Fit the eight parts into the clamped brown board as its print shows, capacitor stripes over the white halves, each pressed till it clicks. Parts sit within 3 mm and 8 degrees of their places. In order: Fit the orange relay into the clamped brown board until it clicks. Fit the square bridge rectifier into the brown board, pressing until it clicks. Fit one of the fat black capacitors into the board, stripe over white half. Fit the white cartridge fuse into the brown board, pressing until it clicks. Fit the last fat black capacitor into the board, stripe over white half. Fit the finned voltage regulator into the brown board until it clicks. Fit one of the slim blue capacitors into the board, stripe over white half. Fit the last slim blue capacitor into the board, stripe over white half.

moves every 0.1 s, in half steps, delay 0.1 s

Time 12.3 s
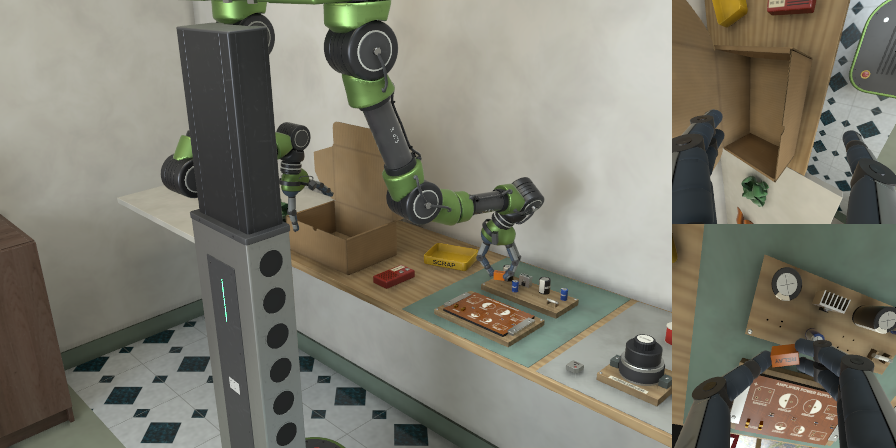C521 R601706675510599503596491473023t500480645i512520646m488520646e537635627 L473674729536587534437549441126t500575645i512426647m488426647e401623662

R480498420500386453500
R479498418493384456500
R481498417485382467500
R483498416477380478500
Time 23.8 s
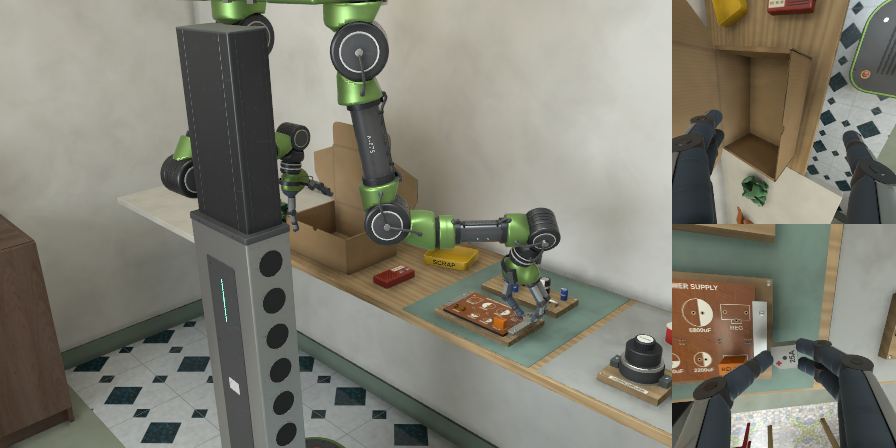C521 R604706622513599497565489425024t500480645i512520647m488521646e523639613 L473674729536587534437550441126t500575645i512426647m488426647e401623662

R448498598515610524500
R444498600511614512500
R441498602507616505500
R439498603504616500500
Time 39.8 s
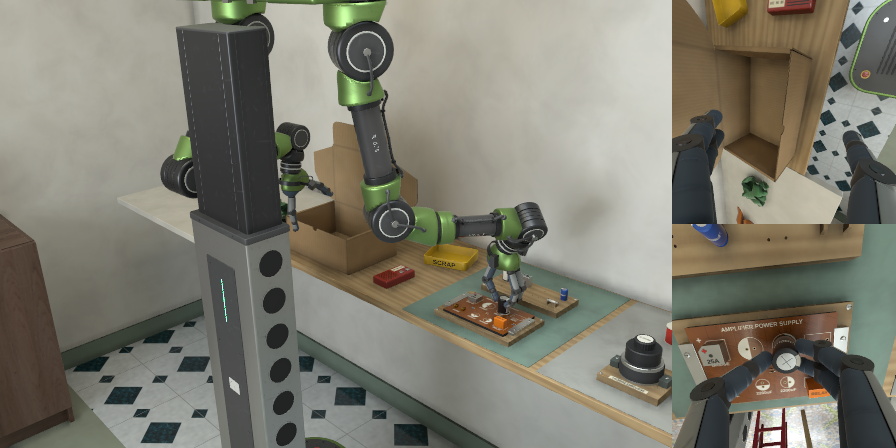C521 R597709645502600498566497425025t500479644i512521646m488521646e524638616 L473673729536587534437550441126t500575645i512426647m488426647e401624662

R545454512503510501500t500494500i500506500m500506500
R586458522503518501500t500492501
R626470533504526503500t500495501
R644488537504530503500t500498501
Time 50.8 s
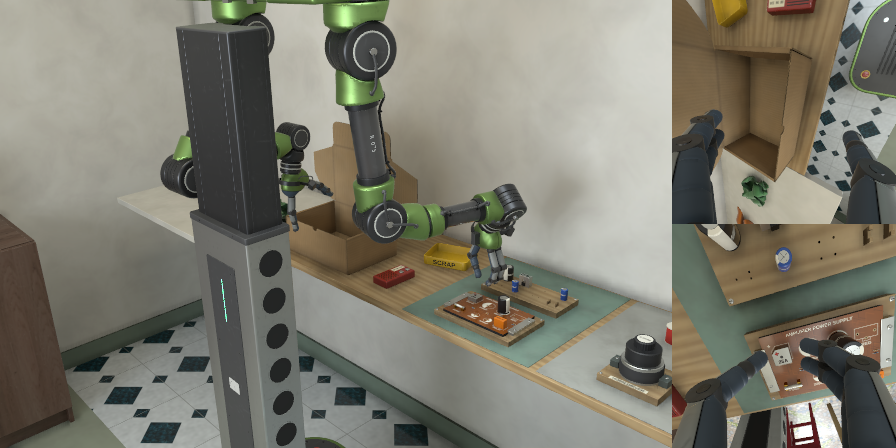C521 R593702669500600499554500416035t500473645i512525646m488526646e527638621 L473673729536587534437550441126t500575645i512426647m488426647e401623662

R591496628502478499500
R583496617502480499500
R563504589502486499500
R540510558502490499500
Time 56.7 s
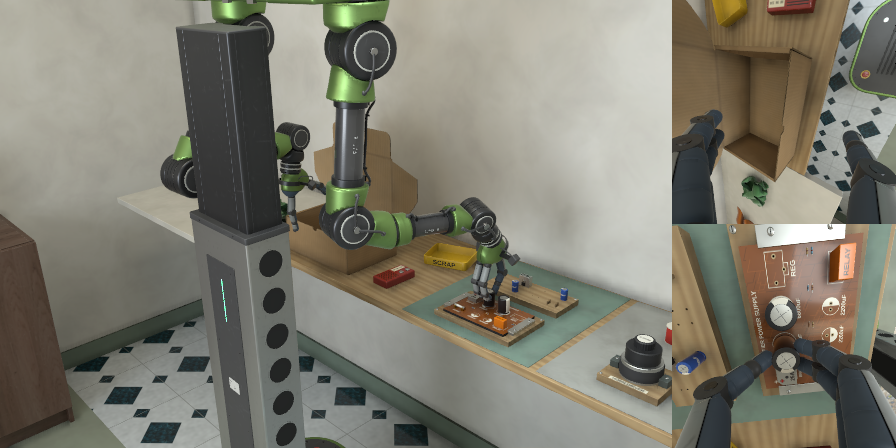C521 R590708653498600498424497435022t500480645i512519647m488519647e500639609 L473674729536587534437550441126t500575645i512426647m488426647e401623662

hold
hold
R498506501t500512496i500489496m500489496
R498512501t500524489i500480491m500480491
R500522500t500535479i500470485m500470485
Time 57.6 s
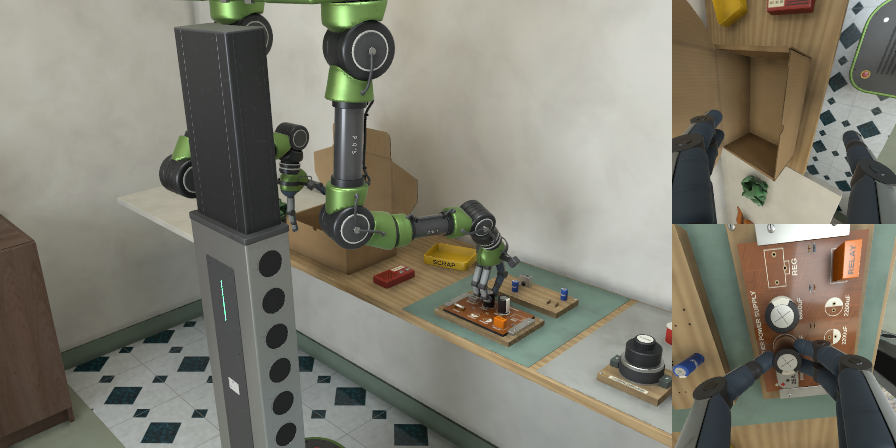C521 R590710653498600498424498435019t500483643i512519645m488519645e501639609 L472673729536587534437550441126t500575645i512426647m488426647e401623662

R496532497
R496520497
R496508497
R496500497
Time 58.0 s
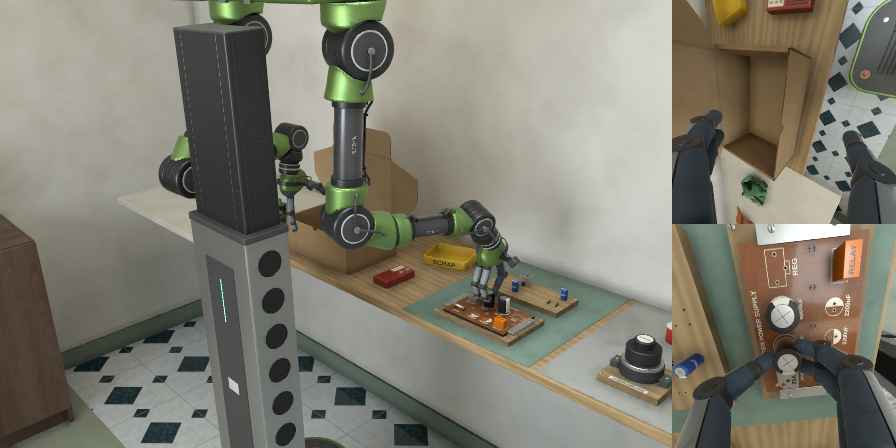C521 R590709653498600498424497435019t500483643i512519645m488519645e501639609 L472674729536587534437550441126t500575645i512426647m488426647e401623662

R496496497
hold
hold
hold
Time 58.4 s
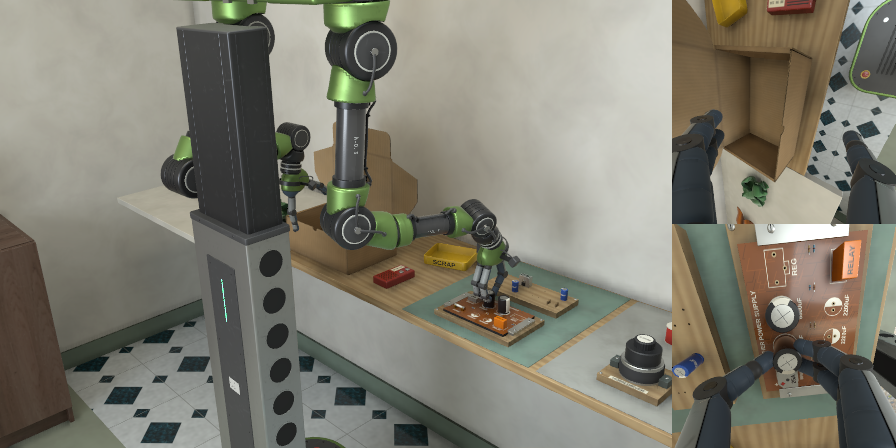C521 R590709653497600498424497435019t500483643i512519645m488519645e500639609 L473673729536587534437550441126t500575645i512426647m488426647e401624662

hold
Rt500519492i500484495m500484495
Rt500501500i500500501m500500501
Rt500499500i500501500m500501500
R499496498t500499499i500502499m500502499
R499478498t500500499i500501499m500501499
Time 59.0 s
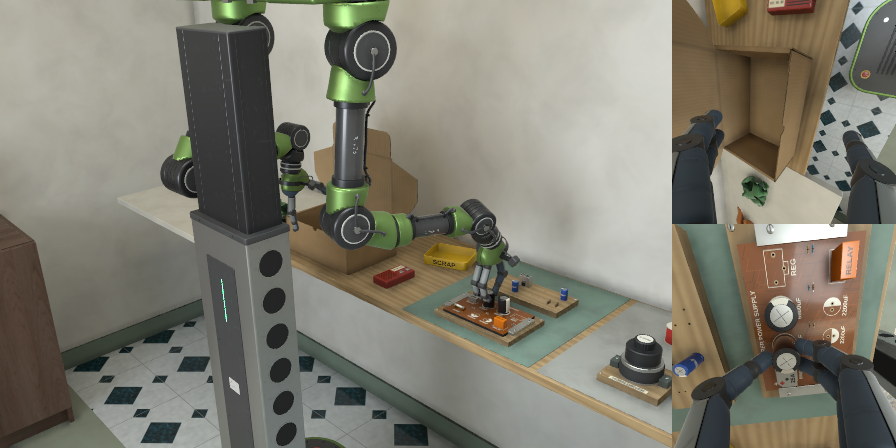C521 R590709653498600498424497435024t500479644i512520646m488520646e500639609 L473673729536587534437550441126t500575645i512426647m488426647e401623662

R504456503
R523434522
R548426547502500499500
R578442579t500499501i500501501m500501501
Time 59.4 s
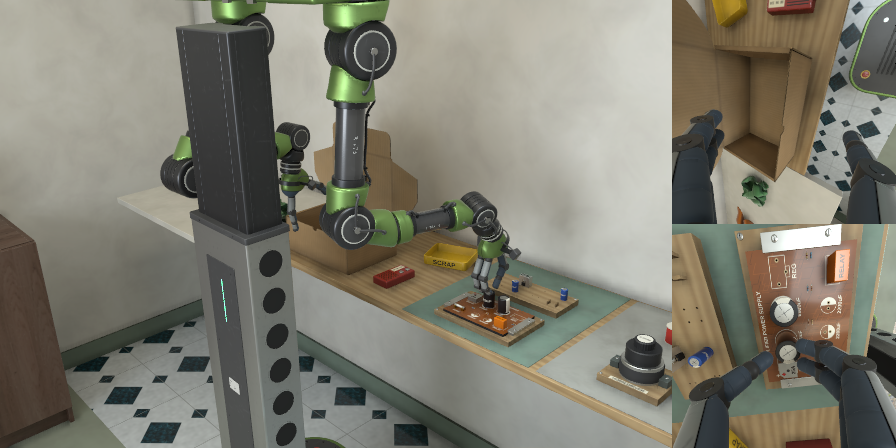C521 R592703654498600498424497435024t500480643i512521646m488521645e500639609 L473673729536587534437550441126t500575645i512426647m488426647e401623662

R602466602504498498500t500497502i500502501m500502501
R617486617t500497502
R620498620503498496500t500497501
R607516608i500501500m500501500
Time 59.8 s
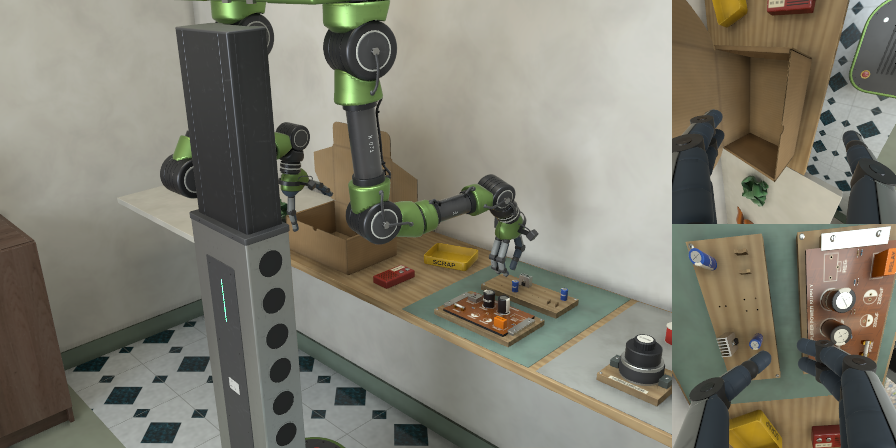C521 R609698671498600499425498434029t500477645i512523646m488523646e521639619 L473673729536587534437550441126t500575645i512426647m488426647e401623662

R587534587i500501500
R555546557
R529548530
R510534510
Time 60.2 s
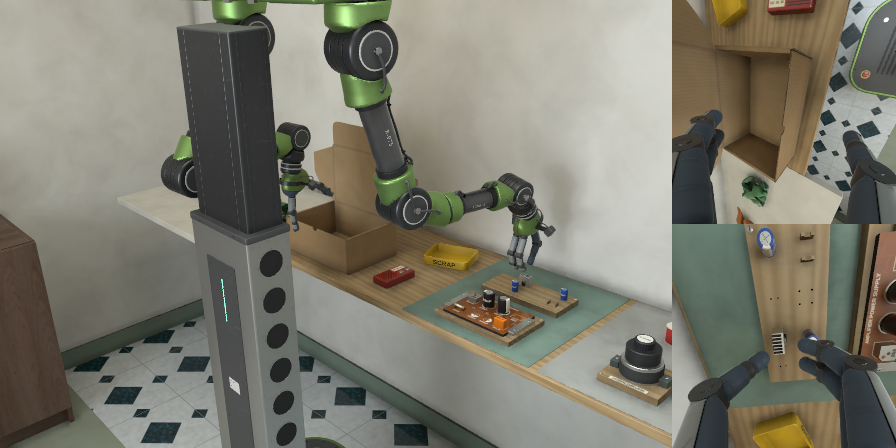C521 R620703682499600499425499434031t500476645i512523646m488523646e533636626 L473674729536587534437549441126t500575645i512426647m488426647e401623662

R501520502
hold
hold
hold
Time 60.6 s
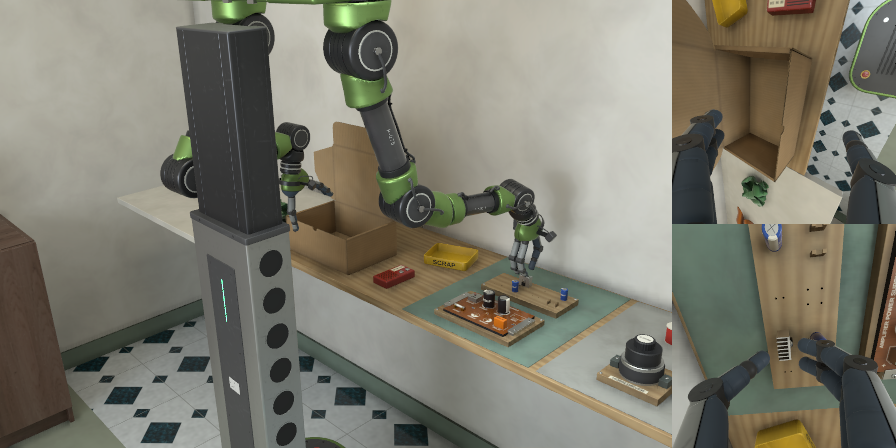C521 R621706683500600500425499434031t500476645i512523646m488523646e535635628 L473673729536587534437550441126t500575645i512426647m488426647e401623662

hold
R499510498t500504500i500496500m500496500
R499522498502500499500t500504499i500497499m500497499
R499532498t500517494i500487496m500487496
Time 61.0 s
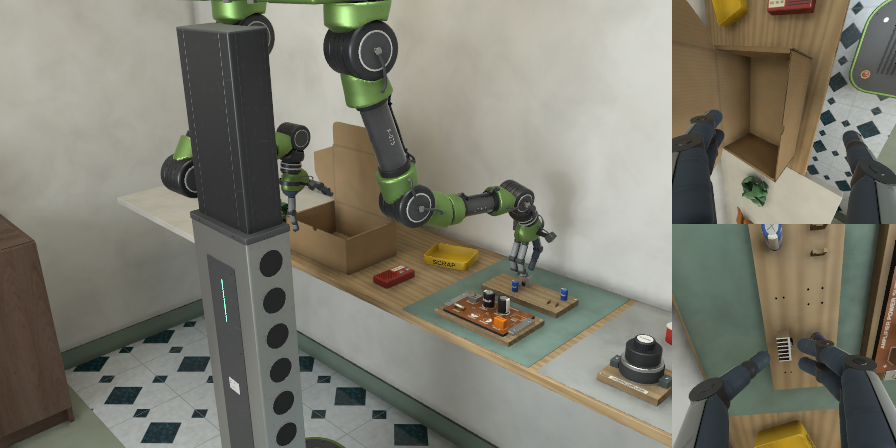C521 R621707683500600500425499434026t500478645i512521646m488521646e535635628 L473674729536587534437549441126t500575645i512426647m488426647e401623662

R497532499t500504499i500497499m500497499
R497522499t500514495i500489497m500489497
R497512499t500492504i500504503m500504503
Rt500491504i500505503m500505503
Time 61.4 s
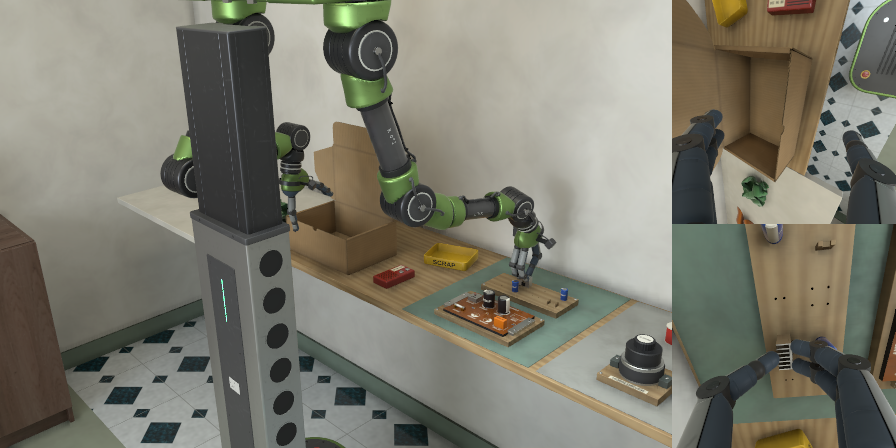C521 R621711683500600500425500434011t500487642i512515644m488515644e536635628 L473673729536587534437550441126t500575645i512426647m488426647e401623662

Rt500490504i500506502
Rt500496501i500502500
Rt500500499m500500499
Rt500506499i500495499m500494499
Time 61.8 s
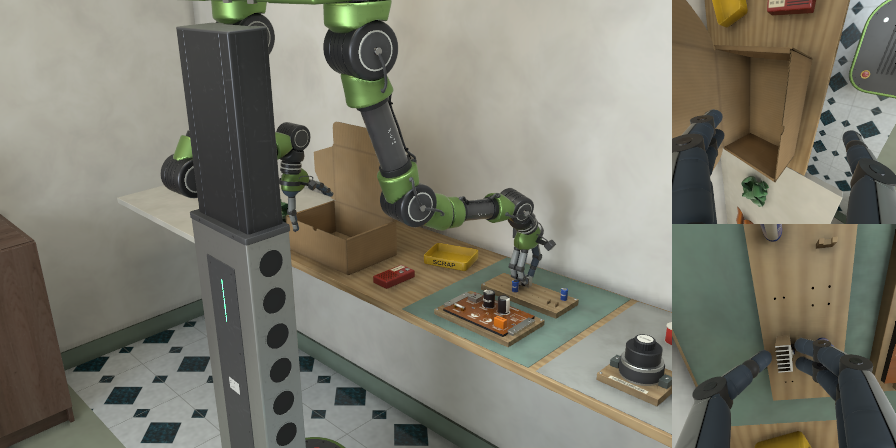C521 R621712683500600500425500434025t500478646i512520647m488520647e536635628 L473674729536587534437549441126t500575645i512426647m488426647e401623662

Ri500495500
Rt500505500i500495500
Rt500505500i500496500m500496500
Rt500502500i500499500m500499500
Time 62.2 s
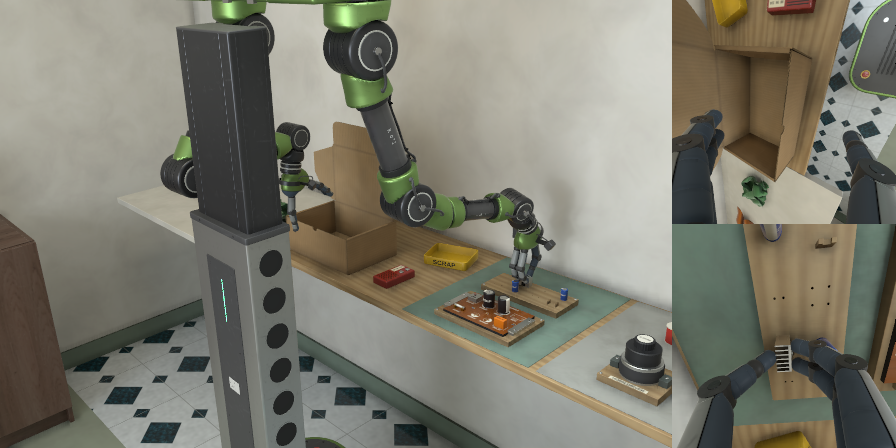C521 R621712683500600500425500434014t500484646i512515647m488515646e536635628 L473674729536587534437550441126t500575645i512426647m488426647e401623662

Rt500504498i500497499m500497499
Rt500508496i500494497m500494497
Ri500493497m500493497
R499496498t500508497i500493498m500492498
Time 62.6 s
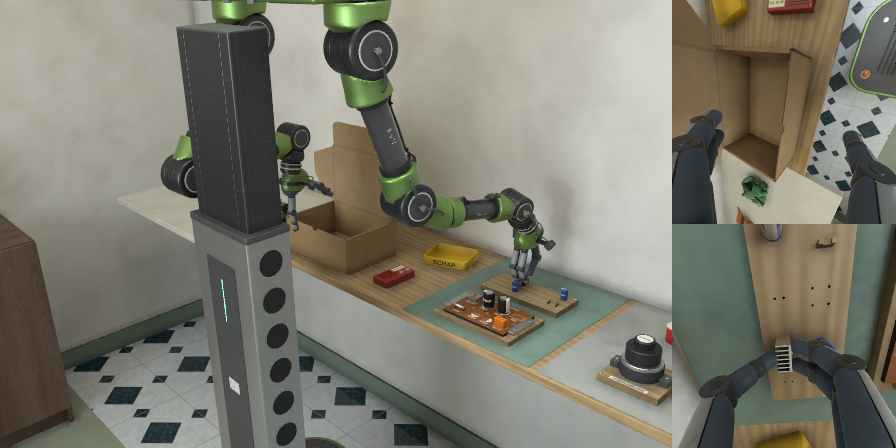C521 R621712683500600500425500434012t500485645i512514646m488514646e536635628 L473674729536587534437549441126t500575645i512426647m488426647e401623662

R499478498m500493498
R497456495
R491426475
R481408447
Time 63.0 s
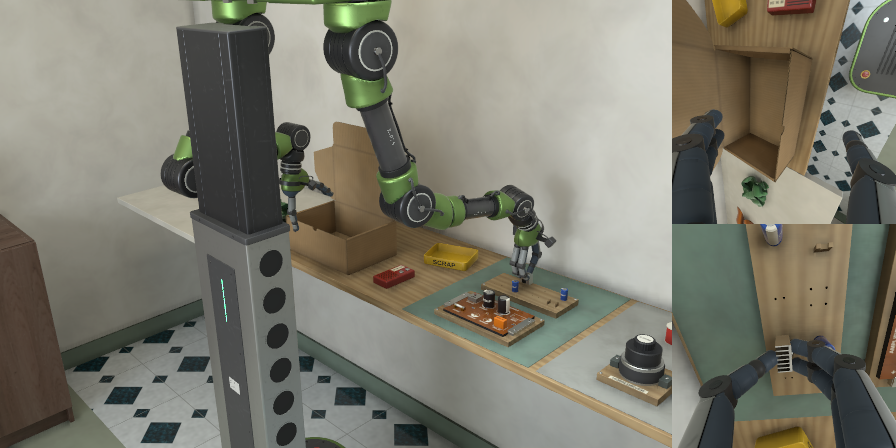C521 R621708683500600500425500434012t500485645i512514646m488514646e535635628 L473674729536587534437549441126t500575645i512426647m488426647e401623662

R468416410498502501500
R458436382
R451464361
R448482351498500501500
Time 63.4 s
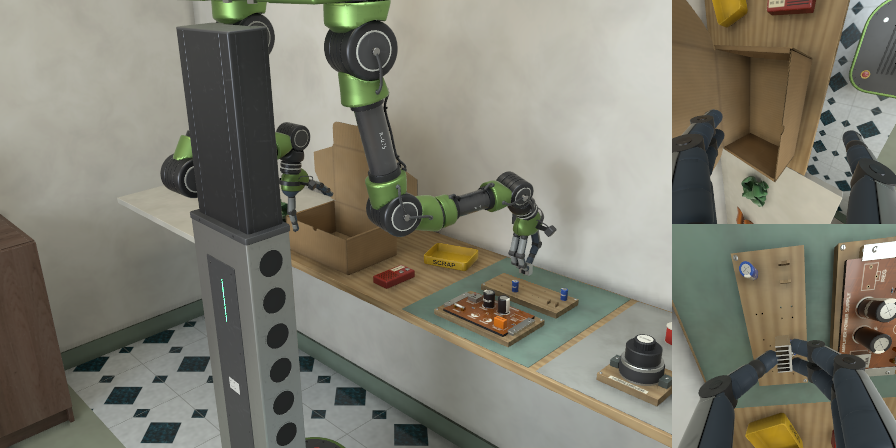C521 R616696667500600500425500434012t500485645i512514646m488514646e524638619 L473674729536587534437550441126t500575645i512426647m488426647e401623662

R447498349
R449510353496498502500
R455536372
R463560397
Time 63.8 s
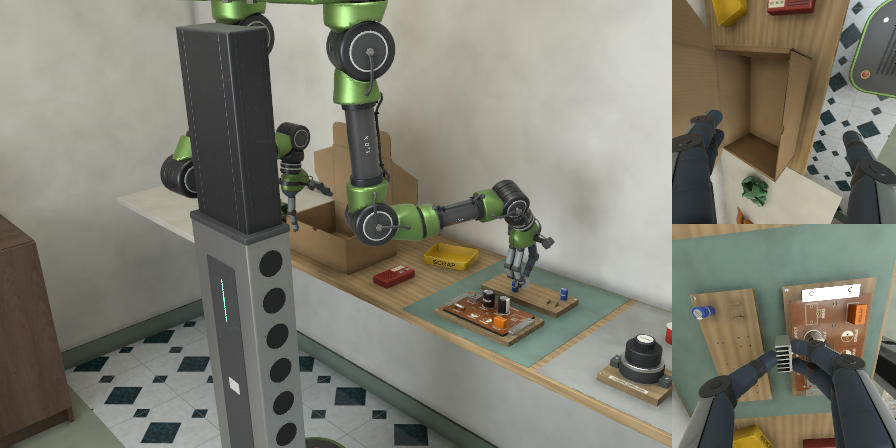C521 R609696647499600500425499434012t500485645i512514646m488514646e514639614 L473673729536587534437550441126t500575645i512426647m488426647e401623662

R474568434
R486560465
R494540485
hold
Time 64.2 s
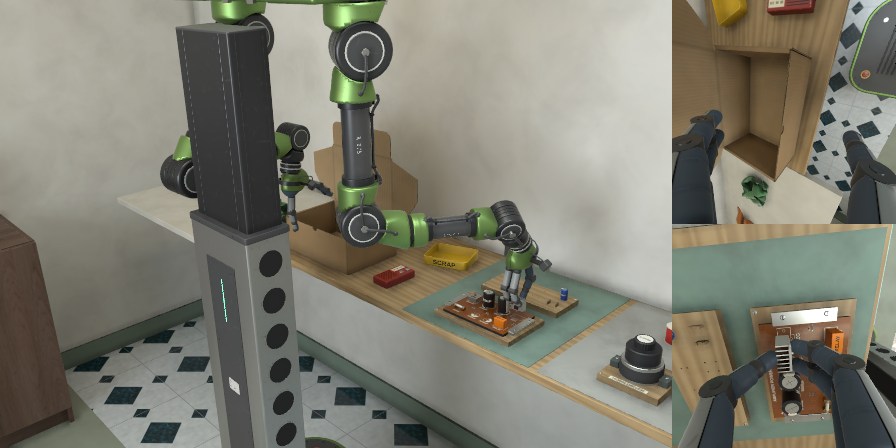C521 R605706636499600499425498434012t500485645i512514646m488514646e508639613 L473673729536587534437550441126t500575645i512426647m488426647e401623662

hold
hold
hold
R499504503499498503500
R499508503498498505500
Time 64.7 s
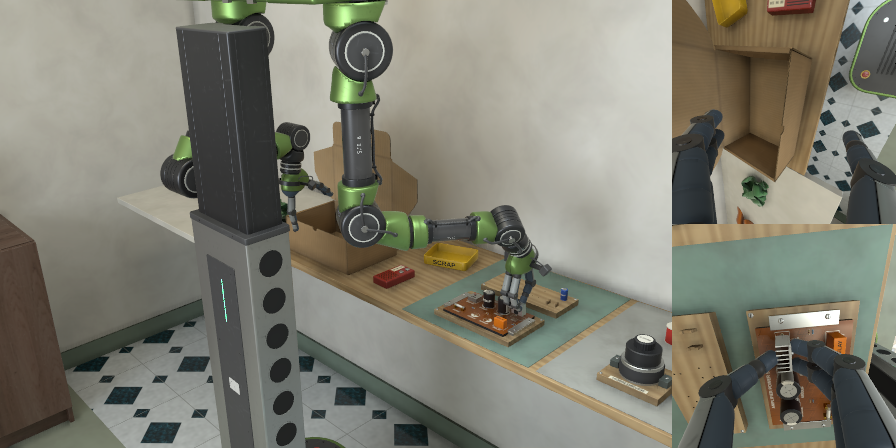C521 R605708636499600498425498434012t500485645i512514646m488514646e508639613 L473673729536587534437550441126t500575645i512426647m488426647e401623662

R501510502
R500512500497498504500t500507498i500493497m500492497
R500510500
R500508500
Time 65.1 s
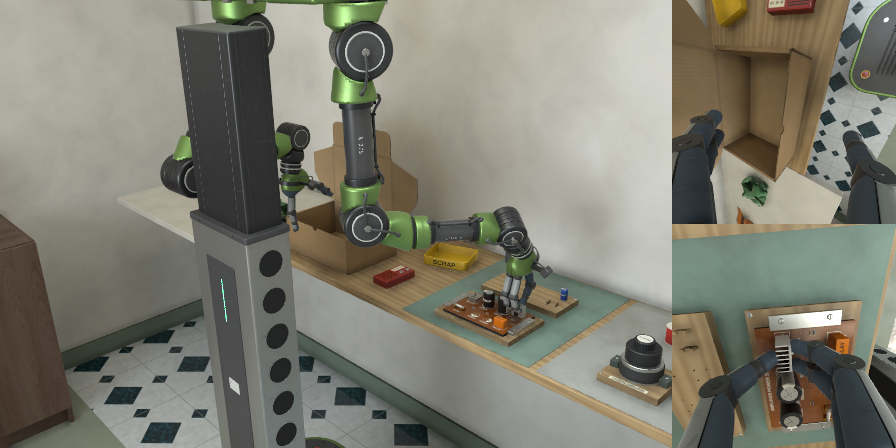C521 R605709636496600497426496433012t500485645i512514646m488513646e510639613 L473674729536587534437550441126t500575645i512426647m488426647e401623662

hold
hold
hold
hold
hold
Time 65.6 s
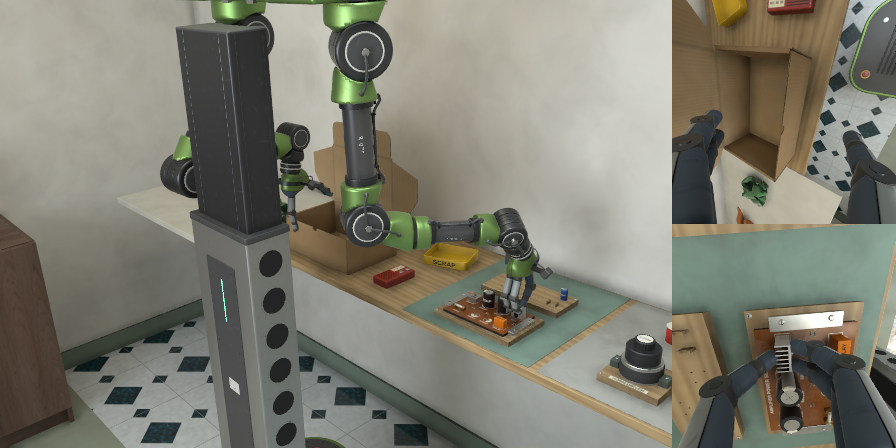C521 R605710636496600497426495433012t500485645i512514646m488513646e510639613 L473674729536587534437550441126t500575645i512426647m488426647e401623662

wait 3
R498508501t500517493i500487495m500486494
R498516501t500529484i500477489m500476488
R498524501t500534478i500472485m500471484
R498530501i500471484m500470483
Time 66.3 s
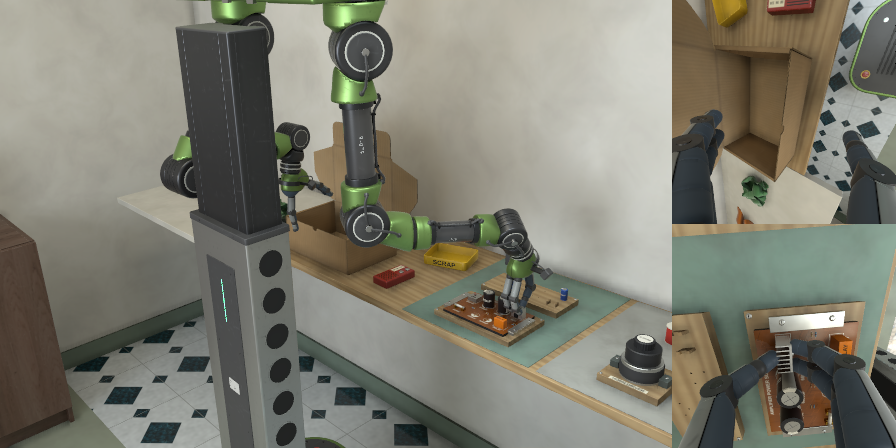C521 R605711637497600497426496433009t500487644i512514646m488513646e510639613 L473673729536587534437550441126t500575645i512426647m488426647e401623662

R497536499
R497540499t500533478i500471485m500471485
R497540499501500502500t500532479
R497536499
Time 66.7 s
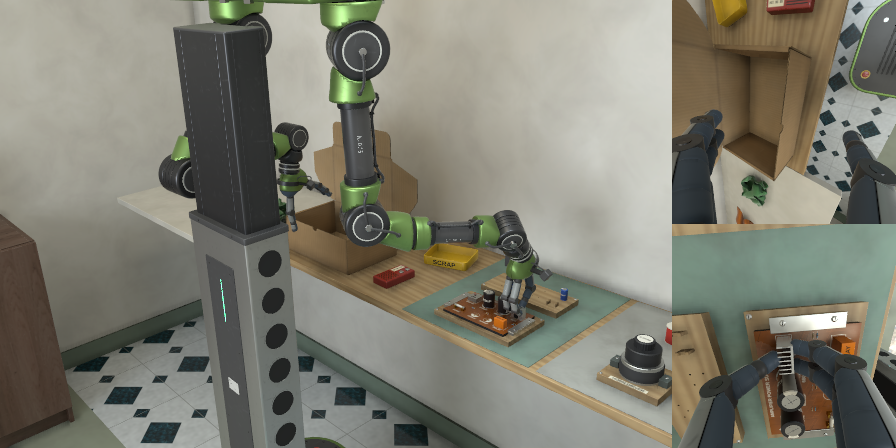C521 R605711637497600497426496433009t500489642i512515645m488514645e511639614 L472674729536587534437550441126t500575645i512426647m488426647e401623662

R497524499
R497510499
R497504499
R497498499
hold
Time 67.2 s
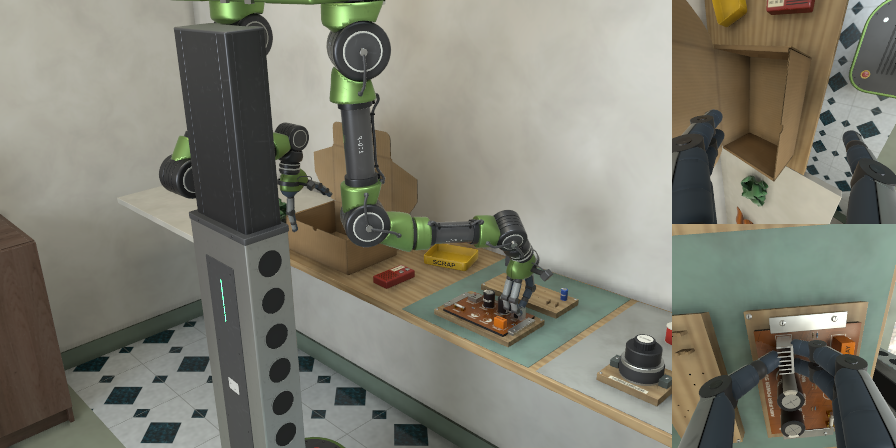C521 R605711637497600497426496433009t500488642i512515645m488514645e511639613 L472674729536587534437550441126t500575645i512426647m488426647e401624662

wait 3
Rt500525486i500477490m500477490
R497502499t500509496i500492497m500492497
Rt500499500i500501500m500501500
R498498501t500499500
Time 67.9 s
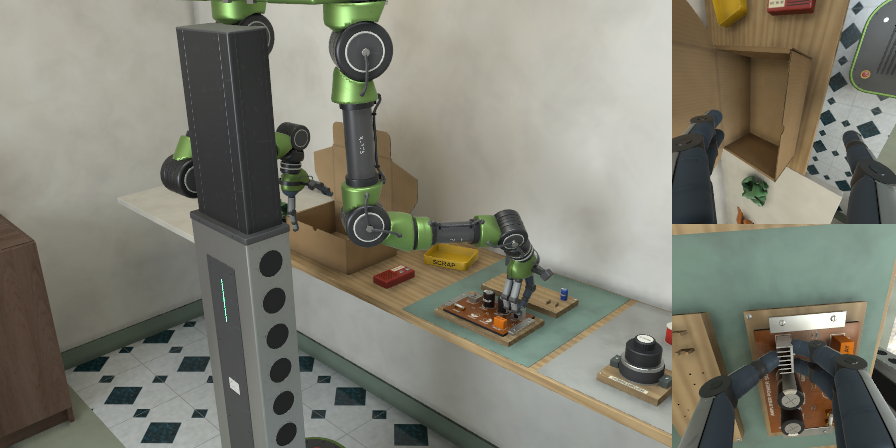C521 R605711637496600497426495433010t500487643i512515645m488514646e511639613 L473673729536587534437550441126t500575645i512426647m488426647e401623662

R498480501i500501500m500501500
R505460504500496500500
R532444522502480499500
R564438543501460497500
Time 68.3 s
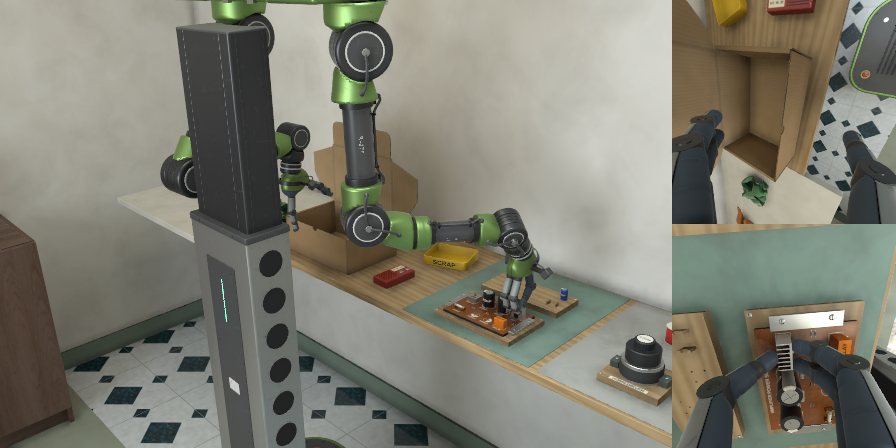C521 R605708637496600497427495432014t500485643i512517646m488516646e511639613 L473673729536587534437550441126t500575645i512426647m488426647e401623662

R593452564503442496500t500499500m500501500
R612472579504430498500t500497501i500501500
R622486585504424498500t500496502i500501501m500502501
R626494587504424498500t500496502i500502501
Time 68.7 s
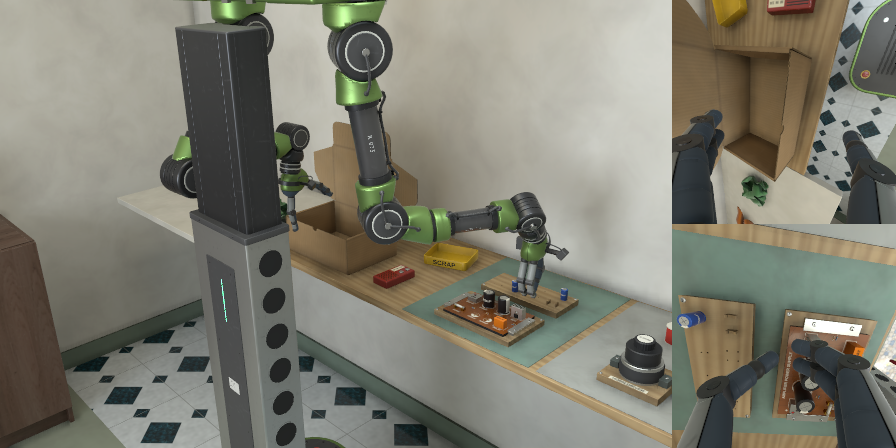C521 R619702646498600498449497414016t500484644i512517646m488517646e530637617 L473673729536587534437550441126t500575645i512426647m488426647e401623662

R618502582505426497500
R606512575505434497500m500501500
R574522554506452499500t500499500
R542528532504472498500t500499500
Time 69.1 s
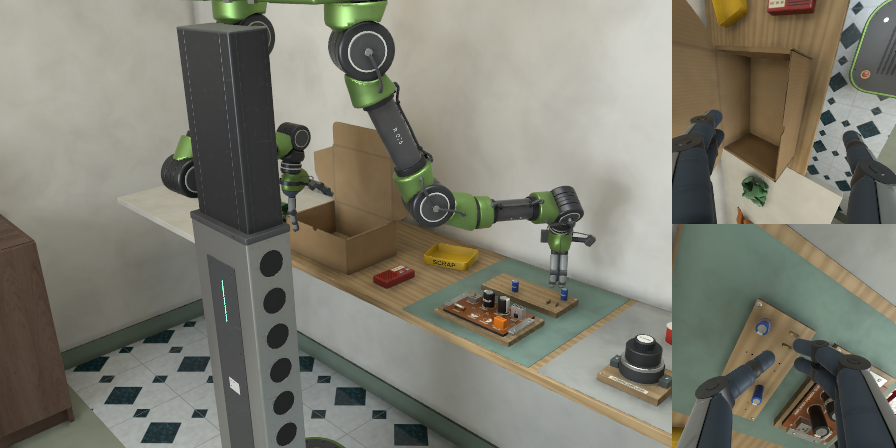C521 R635702657499600499481499402020t500481645i512518646m488518647e549631622 L473673729536587534437550441126t500575645i512426647m488426647e401623662

R514524513
hold
R498506501
hold
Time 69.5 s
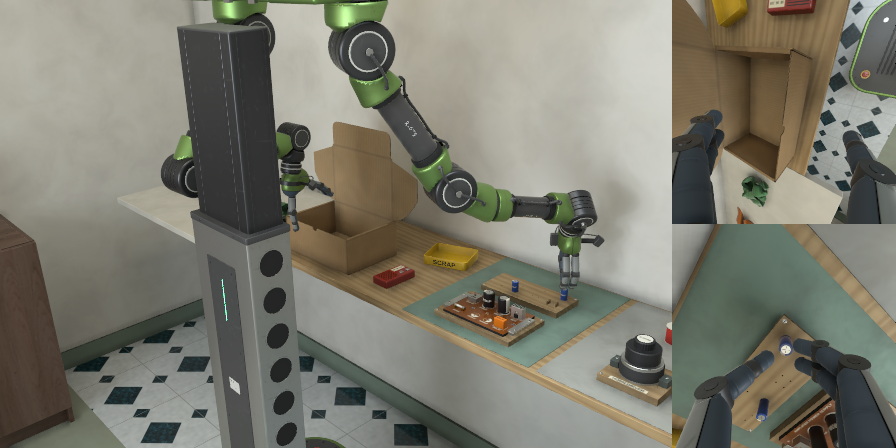C521 R641706661500600500493500400021t500481645i512518646m488519646e559625625 L473673729536587534437550441126t500575645i512426647m488426647e401623662

R498500501500500500500
hold
R497500499t500501500i500499500
R497510499i500499500
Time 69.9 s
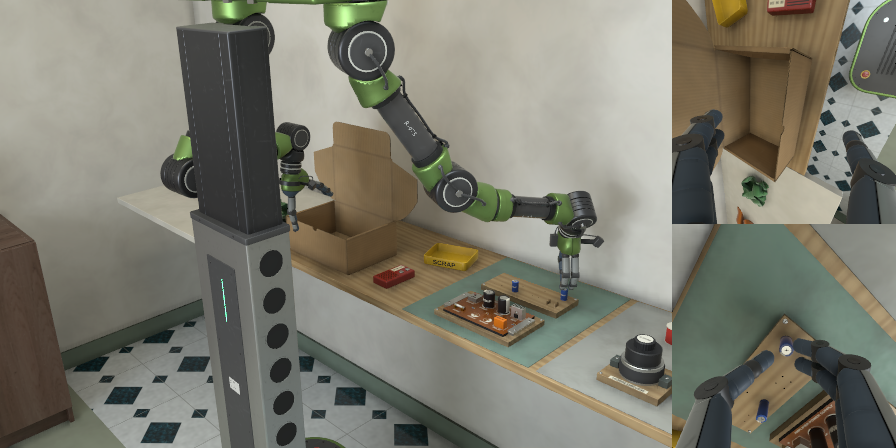C521 R641706661500600500493500400021t500481645i512518646m488519646e559625625 L473674729536587534437550441126t500575645i512426647m488426647e401623662

R497522499i500500501
R497530499i500501500
R499532498t500499500
R497524499
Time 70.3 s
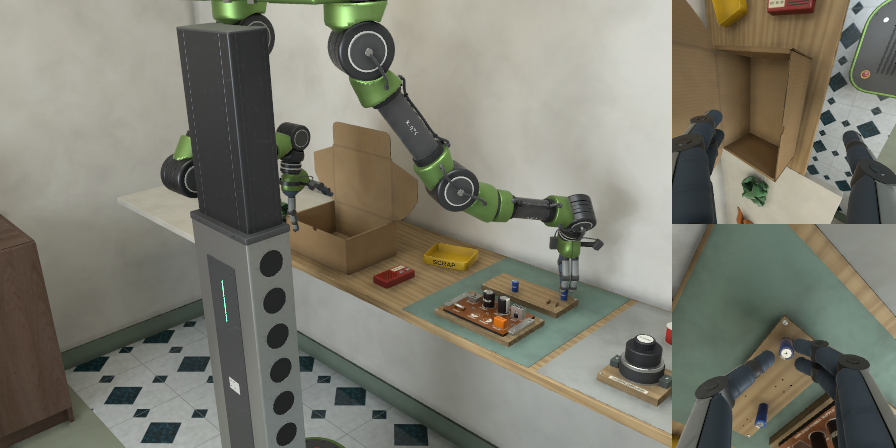C521 R641709661500600500493500400020t500481645i512518647m488519646e560624625 L473673729536587534437550441126t500575645i512426647m488426647e401623662

hold
hold
hold
Ri500499500
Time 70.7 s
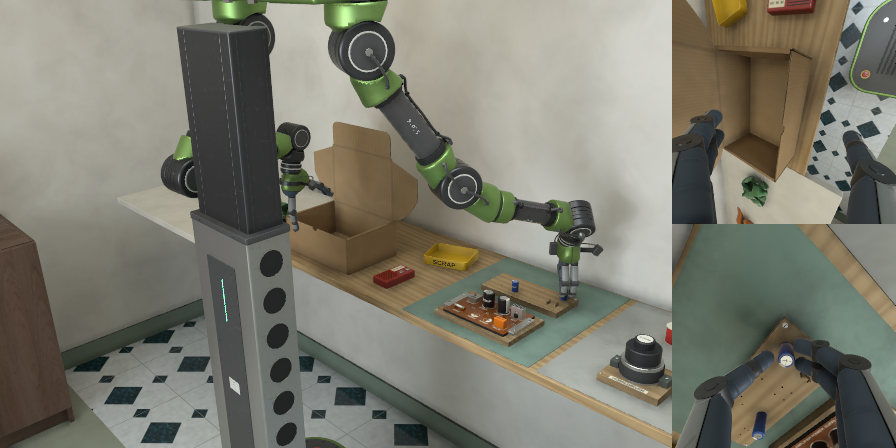C521 R641712661500600500493500400021t500480645i512519647m488519646e562624625 L473674729536587534437550441126t500575645i512426647m488426647e401623662

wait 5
R497496499
hold
hold
hold
Rt500504500i500496500m500496500
Ri500495500m500495500
